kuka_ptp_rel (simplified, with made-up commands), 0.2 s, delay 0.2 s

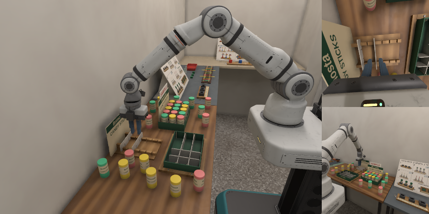R joints -11 49 81 0 50 107, 684 118 91, 0 0 -100, -99 11 0, 20. Torso joints 539. Base. Camera 441 801 569, 16 -88 -45, -99 -16 -4

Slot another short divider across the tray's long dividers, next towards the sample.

PTP_REL {A1 0.26, A2 1.30, A3 0.37, A4 0.00, A5 -1.67, A6 -0.27}
